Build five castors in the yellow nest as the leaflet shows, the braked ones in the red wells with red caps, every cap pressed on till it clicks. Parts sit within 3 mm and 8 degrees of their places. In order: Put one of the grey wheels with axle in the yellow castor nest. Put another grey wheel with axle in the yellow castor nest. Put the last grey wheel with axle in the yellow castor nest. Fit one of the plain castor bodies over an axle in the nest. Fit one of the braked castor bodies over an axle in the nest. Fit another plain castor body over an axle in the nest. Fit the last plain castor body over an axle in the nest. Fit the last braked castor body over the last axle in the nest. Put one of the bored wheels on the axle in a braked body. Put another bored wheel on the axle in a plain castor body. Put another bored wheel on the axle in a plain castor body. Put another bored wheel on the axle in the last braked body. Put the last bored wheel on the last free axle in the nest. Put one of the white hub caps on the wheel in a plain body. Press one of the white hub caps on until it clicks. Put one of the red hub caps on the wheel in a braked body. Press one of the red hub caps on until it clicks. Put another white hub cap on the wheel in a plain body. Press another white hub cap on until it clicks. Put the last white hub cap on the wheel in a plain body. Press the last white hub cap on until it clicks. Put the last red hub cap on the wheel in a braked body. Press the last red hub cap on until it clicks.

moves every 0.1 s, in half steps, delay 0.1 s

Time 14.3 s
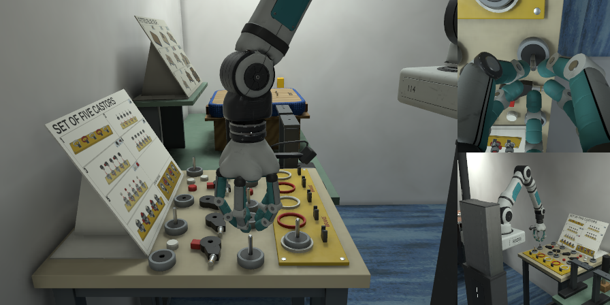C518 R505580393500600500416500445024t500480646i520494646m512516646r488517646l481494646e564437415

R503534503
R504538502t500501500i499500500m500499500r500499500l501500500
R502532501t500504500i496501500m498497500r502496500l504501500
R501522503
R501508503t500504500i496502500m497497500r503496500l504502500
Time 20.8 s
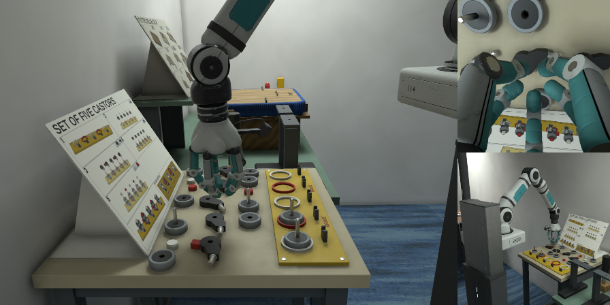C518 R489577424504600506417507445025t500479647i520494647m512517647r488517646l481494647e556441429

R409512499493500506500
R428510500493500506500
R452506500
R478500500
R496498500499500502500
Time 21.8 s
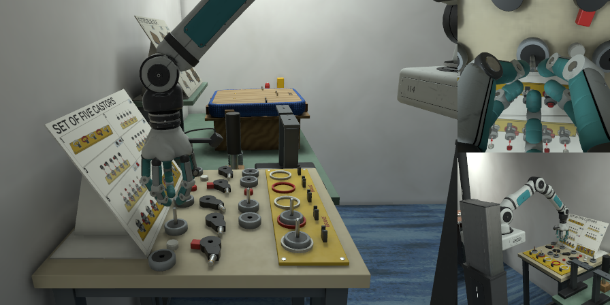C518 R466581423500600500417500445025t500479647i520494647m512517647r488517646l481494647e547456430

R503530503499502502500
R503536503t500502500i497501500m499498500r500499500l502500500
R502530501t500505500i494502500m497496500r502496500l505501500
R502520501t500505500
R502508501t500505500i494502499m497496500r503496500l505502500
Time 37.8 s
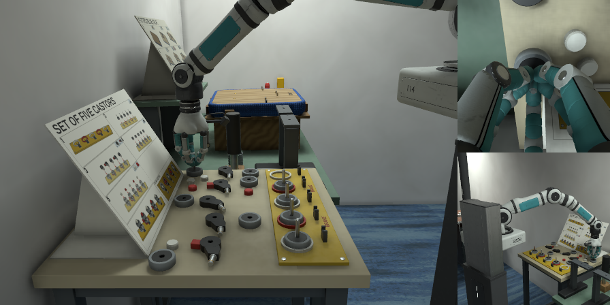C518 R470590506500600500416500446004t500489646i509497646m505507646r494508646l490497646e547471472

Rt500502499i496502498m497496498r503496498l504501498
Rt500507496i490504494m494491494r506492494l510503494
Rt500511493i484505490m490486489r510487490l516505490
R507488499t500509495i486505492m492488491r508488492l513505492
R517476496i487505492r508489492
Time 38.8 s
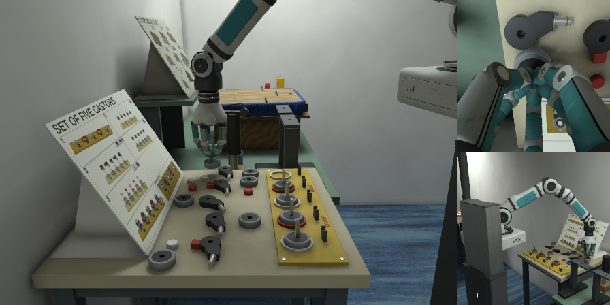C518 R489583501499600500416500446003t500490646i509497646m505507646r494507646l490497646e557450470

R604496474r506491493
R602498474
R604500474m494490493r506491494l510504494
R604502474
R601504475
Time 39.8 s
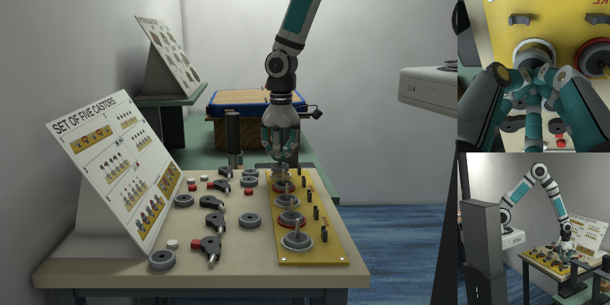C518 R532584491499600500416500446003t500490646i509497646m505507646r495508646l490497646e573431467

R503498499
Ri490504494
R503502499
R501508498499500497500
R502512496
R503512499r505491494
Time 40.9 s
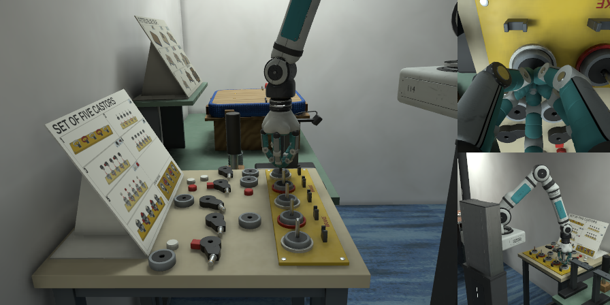C518 R532589490501600500416501446003t500489646i509497646m505507646r494508646l490497646e570434469

Rm500501500r500501500
Rt500499499i501500499m501501499r499501499l499500499
hold
Rt500498500i502499500m501501500r499501500l498499500
Rl498499500
Ri502500500m502502500r499502500
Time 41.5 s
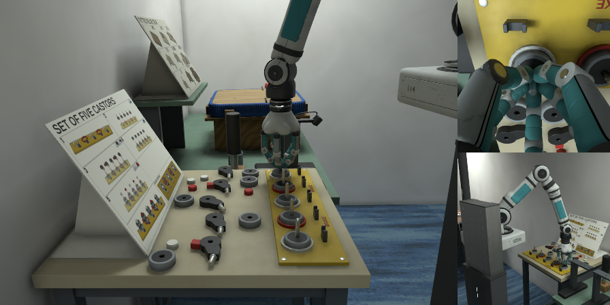C518 R532589490501600500416501446010t500487646i512496646m507510647r492510646l487496646e570434469

Ri502500500
Rt500499501m501502500l499500501
hold
hold
R502480501
R502460501
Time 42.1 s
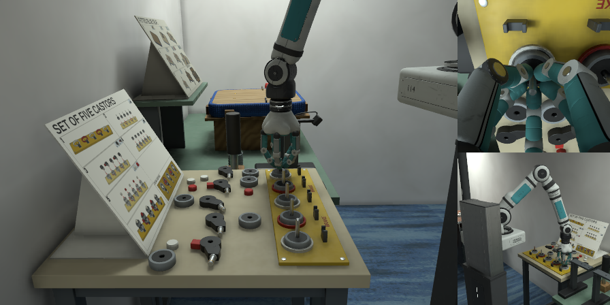C518 R532589490501600500416501446014t500485647i514495646m509512647r492512646l485495647e571433468

R500448500500504500500
R495446502500510500500t500498500i502500500m501501500r499501500l499500500
R480456507500526500500t500495500i505498500m503504500r497504500l495498500
R463470515500542500500t500492500i508497500m505507500r495507500l492497500
R446484521500552500500t500490500i510497500m506509500r493509501l490497500
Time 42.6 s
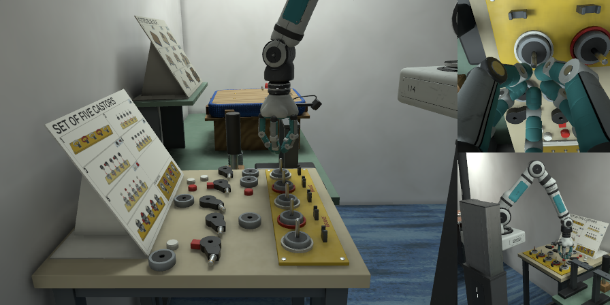C518 R530577491501600500411501454017t500483647i516495646m509513646r491513646l484495647e577428465

R435496525500560500500t500489500i511497500m507509500r493509501l489497500
R433506526500564500500t500489500i511496500m507510500r493509500l489496500
R433510526502564501500t500489500i512496500m507510500r493509500l489496500
R435512527502562501500t500489500i512496500m507510500r493510500l489496500
R435514525499562502500
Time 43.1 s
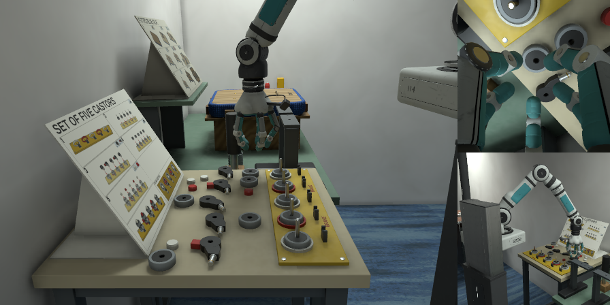C518 R513576498501600500400501509050t500466647i531490646m519527646r481526646l469490646e569435467

R437518526499562502500
R440518525502560501500
R451516518502548501500
R465510511501534503500
R482504506501518503500
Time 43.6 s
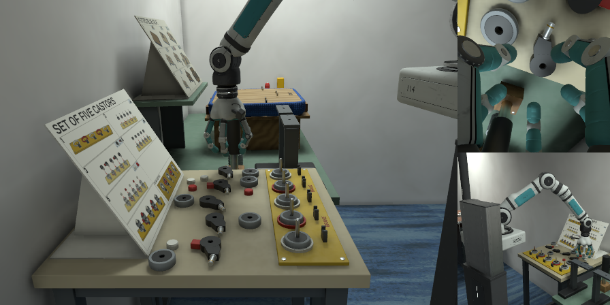C518 R496581504501600500420501560066t500459647i539487646m524533646r476533647l461487646e560447471

hold
hold
R503498499500500500500
hold
R502500501
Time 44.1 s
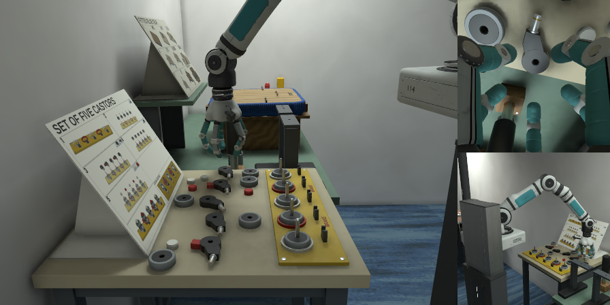C518 R493582505501600500425501566066t500459647i539487646m524533646r476533647l461487646e559449472

R502516501
R500534500499500502500
R501554498499502502500
R500562500t500502500i499500500m500499500r501499500l501501500
R501552498t500505500i496501500m497496500r503496500l504502500
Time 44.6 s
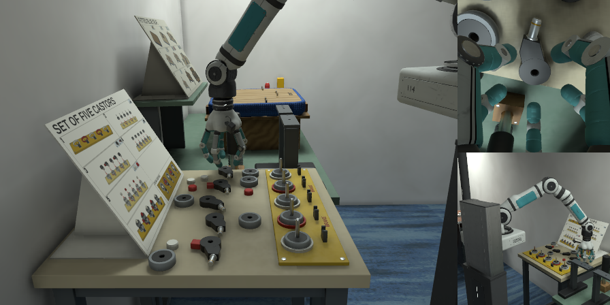C518 R493592505500600499426501567066t500459647i539487646m524533646r476533647l461487646e556453473

R503532499t500505500i493503500m495493500
R503512499t500505500i491503500m497496500r503496500l505501500
Rt500505500i496501500m497496500r503496500l505501500
Rt500505500i496501500m498497500r503496500l505501500
Rt500502499i499500499m499499499r501498499l502501499
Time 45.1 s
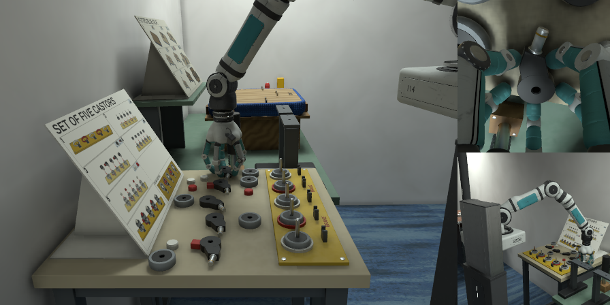C518 R493598505500600500426500567052t500466647i532490646m520527646r480528647l467489647e554459474

Rt500504498i493502498m497496498r504495498l505502498
Rt500507496i489503495m494492496r506491495l508503496
R503496499502498501500t500508497i489504496r507491496l509503497
R503486499502490501500i490502497l506502498
R505472498500480500500i492501497r508493496l502501499
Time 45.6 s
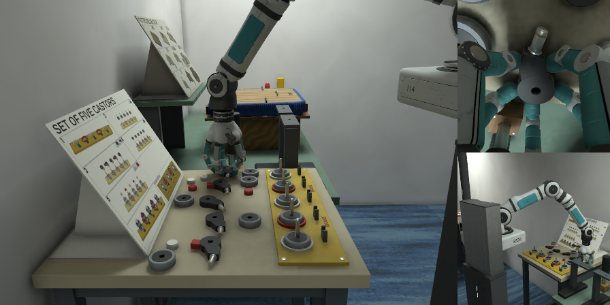C518 R493598505500600500425500566048t500467646i529492645m518524645r480526646l476492643e554459474

R518458494500466500500i492500497
R530452491500450500500
R542452487500440500500
R551458482500438500500
R558464481500438500500i491499497
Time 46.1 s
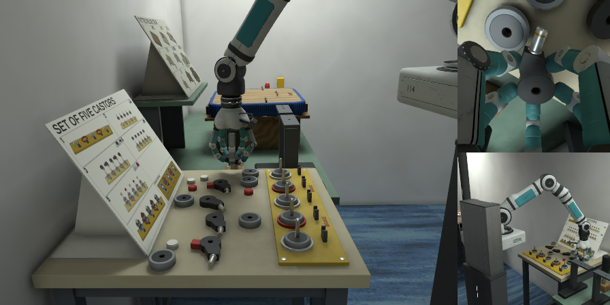C518 R502586502499600500403499523047t500467646i529492645m518524645r480526646l476492643e561445471

R561470480501436498500
R562476481499436497500
R563480479498438499500
R565486480500438500500
R565488480500436500500
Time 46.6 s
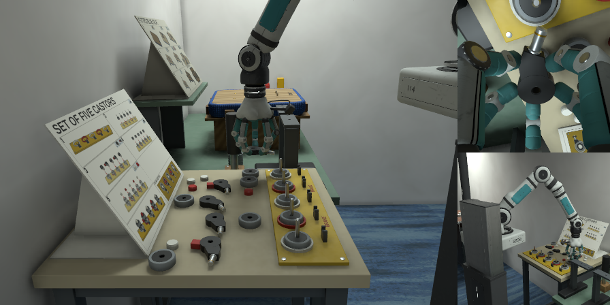C518 R517580497499600500405499469047t500467646i529492645m518524645r480526646l476492643e569436469

R565492480501436498500i491498497m495495498r508494497l503500499
R563498479501440498500
R551504482500452500500
R535506489500464500500
R519504495501480498500
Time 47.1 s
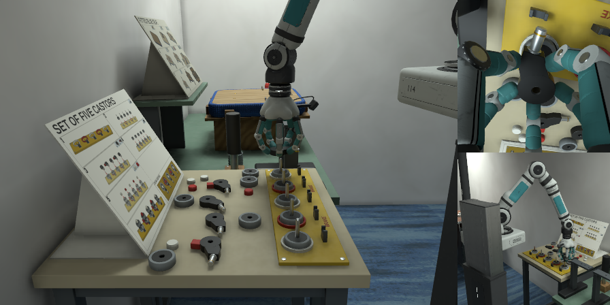C518 R532580492500600500434500425048t500467646i529491645m518524645r481526646l476492643e576429467

hold
R503500499
hold
Ri490497497l502501499
hold
R500500500499500502500
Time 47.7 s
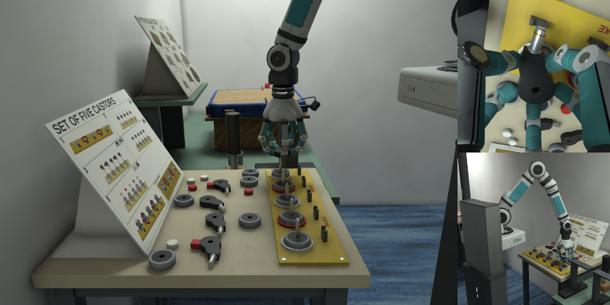C518 R534580492500600500438501422048t500467646i529491645m518524645r481526646l476492643e576429467

R501504498
R503508499
R503514499
R500524500
R500534500
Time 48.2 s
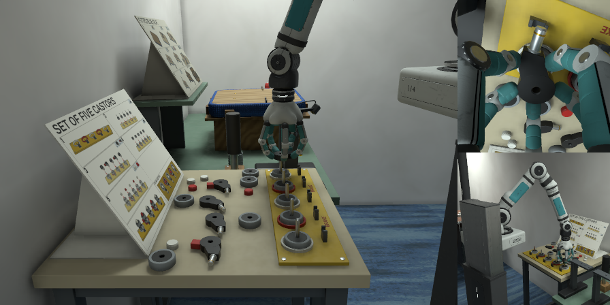C518 R534584492500600500438500422048t500467646i529491646m518524645r481526646l476492643e574431468

R503538499
R503536499
R502524501t500504498i495498498m497498499r504497498l501501499
R502510501t500501500i499500500m500499500r500499500l501500500
Rt500499500i501500500m500501500r500501500l499500500
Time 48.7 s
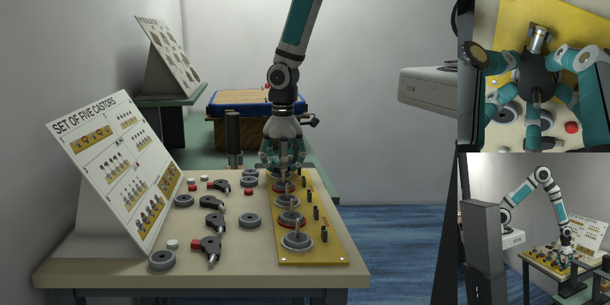C518 R533592492500600500438500422048t500466646i529491646m518524645r481526646l476492643e569436471

Rm500501500r500501500
Rt500499500i501499500m500501500r500501500l498500500
Rt500499500m501501500l498499500
Rt500498500i502498500m501502500r499502500l498499500
hold
Ri501499500r499501500
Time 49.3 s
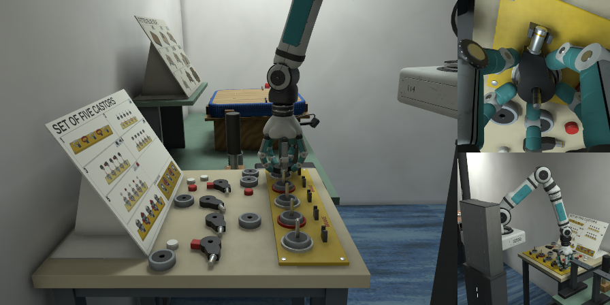C518 R534592492500600500438500422053t500464647i532490646m520526646r479528646l474491643e569436471

Ri502499500m501502500l495499502
Rr500501500l494498502
Ri502499501m501502501l494498503
Rl496499502
Rl497499501
Rm500501500
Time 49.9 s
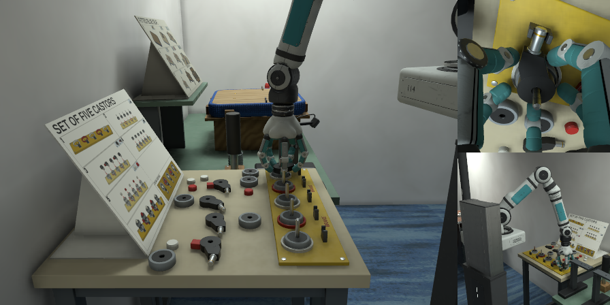C518 R534592492500600500438500422057t500463647i535488647m521529647r479529646l467489646e569436471

R503490499r499500500
R501474498
R494460498500510500500t500497500i504499500m502503500r498503500l496499500
R486454496498524499500t500496500m503503500r498504500
R469456491498536499500
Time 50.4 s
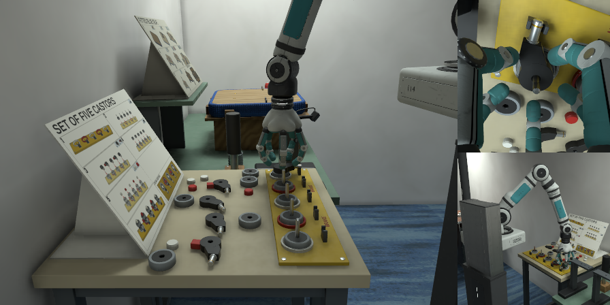C518 R532585491500600500431500427062t500461647i537488647m523532647r477532646l463488646e573432468

R444460483500546500500
R427470478500554500500l499500500
R416482473500558500500m500501500
R411494474500560500500
R409502473499560502500
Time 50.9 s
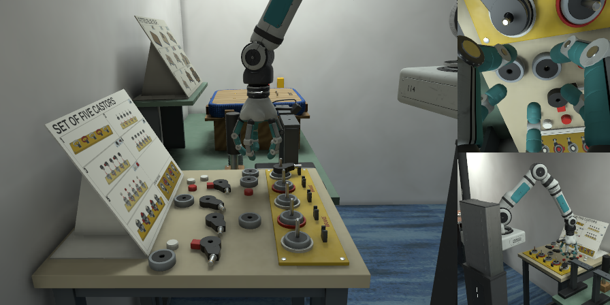C518 R514578486500600500407500464066t500459647i539487647m524533647r476533646l461487647e570432463

R411508474499560502500
R416510473499558502500
R429510479499550502500
R448508485499536502500
R470504489499522502500
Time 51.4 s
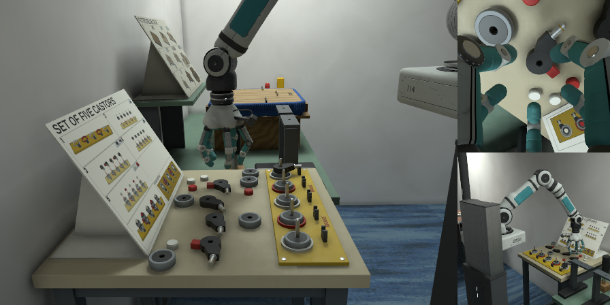C518 R491581479500600500402500518066t500459647i539487647m524533647r476533646l461487647e557444459

hold
R500498500
hold
R502500501500500500500
hold
hold
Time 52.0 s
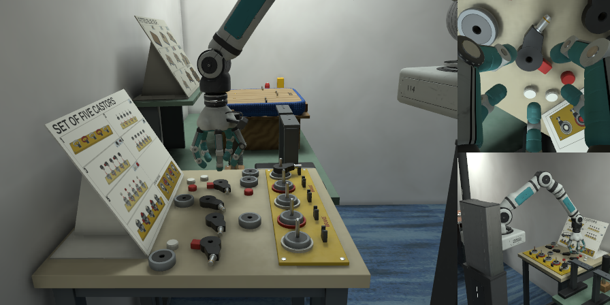C518 R489582478500600500402500522066t500459647i539487647m524533647r476533646l461487647e556445458

R503516499
R504536500
R504556500
R502564501t500502500i498501500m499498500r500499500l502500500
R503552499t500505500i495502500m497496500r502496500l505501500
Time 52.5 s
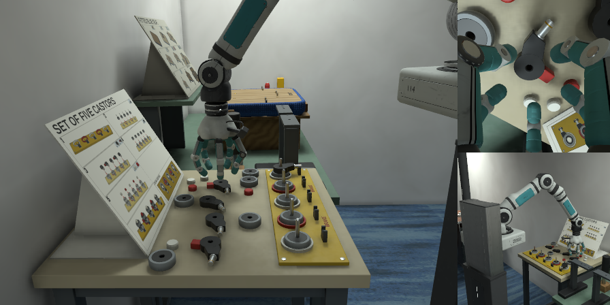C518 R489589478500600500402500522066t500459647i539487647m524533647r476533646l461487647e553449459

R502532501500500500500i495502500m497496500r504493500
R502514501t500505500i495502500m497496500r502497500l505502500
Rt500505500i495502500m497496500r503497500l505502500
Rt500505500m497496500r503497500
Rt500502499i495501498m498497499r503497499l503501499
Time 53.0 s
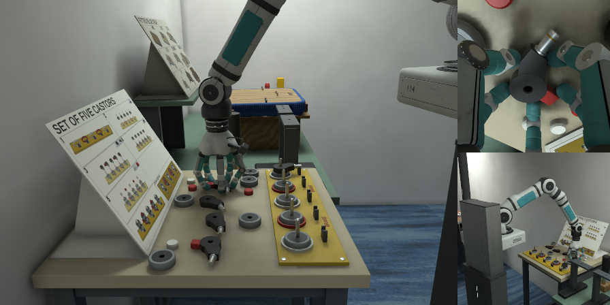C518 R489598478500600500402500522052t500466647i533490647m520528647r480528646l467489647e550455460

Rt500504498i490502496m496494497r504494497l508502497
Rt500507497i487502495m494492496r506491496l512503495
R503496499500498500500t500507497i489501496m494494497
R507484499500490500500i492498497m495498498l509504496
R514468497500478500500i492495497m495501499
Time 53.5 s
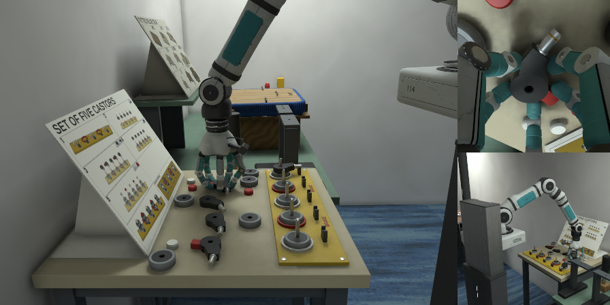C518 R489598478500600500402500521043t500469646i529495645m518521644r482525645l470489646e550455460

R531456493500460500500i492494498m495502499
R548448490500446500500l509505496
R565450486500438500500i491493498
R572456485500434500500
R574462483500434500500i491492498m494503500
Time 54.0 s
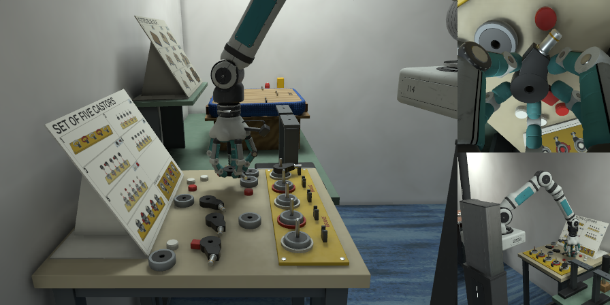C518 R501586476500600500403500475043t500469645i529494645m518521644r483525645l471489645e561439458

R577468482500434500500
R579472483500434500500
R581478482501434498500
R581486482501434498500t500506498m493504500r504493497l510505496
R574494483498438499500
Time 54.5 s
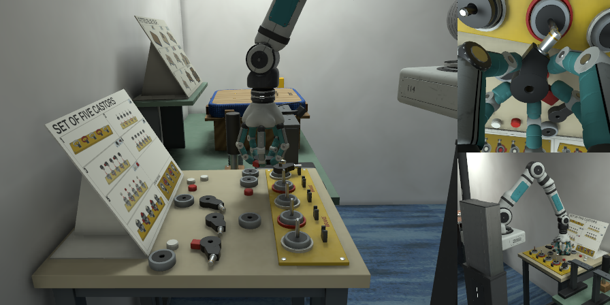C518 R520579471499600500432500427044t500469645i529494645m518521644r483525645l471489645e571429455

R556504486498450499500
R535514493501464498500
R519512497501482498500
hold
hold
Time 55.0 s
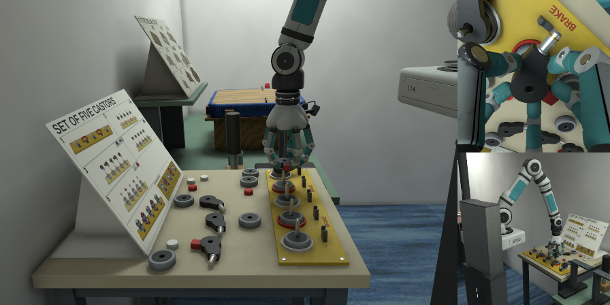C518 R533580468500600500467500406043t500469645i529494645m518521645r483525645l471489645e575426455

R500502500500500500500
R497508501500498500500
R499514502
R502518501
R502528501
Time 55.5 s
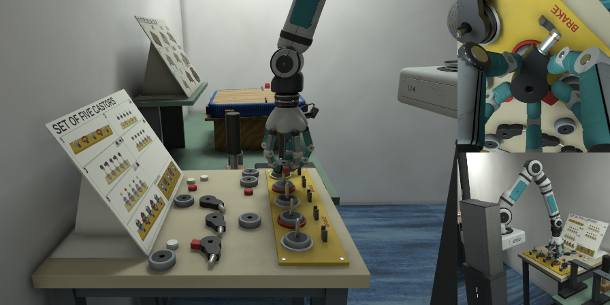C518 R533582469500600500468500405043t500469645i529494645m518521645r483525645l471489645e573427455

R500536500m493504499r504492496l510506495
R502538501
R503532499t500504498i495498498m495503499r503494497l508505496
R503518499t500501499i498498499m498501500r501498499l503501499
R502504501t500499500i500499500m500500501r500500501l500500501
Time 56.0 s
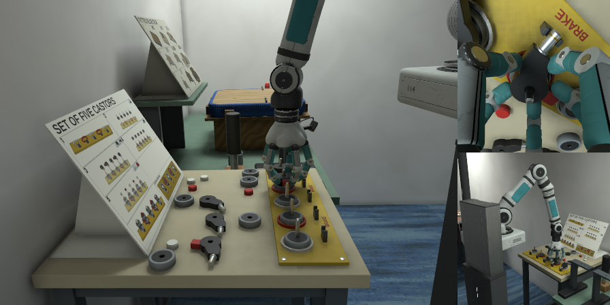C518 R533592468501600500468500405044t500469645i529495645m518522644r482525645l471490645e566434458

Ri500499500m500501500r500501500l499500500
Rt500499500i501498500m500501500r500501500l499500500
Rt500499500m500502500r499501500l499500500
Rt500498500i502497500m501503500r499501500l498499500
Rt500498501i502497501m501503501r499501500
Rt500498500m501503501
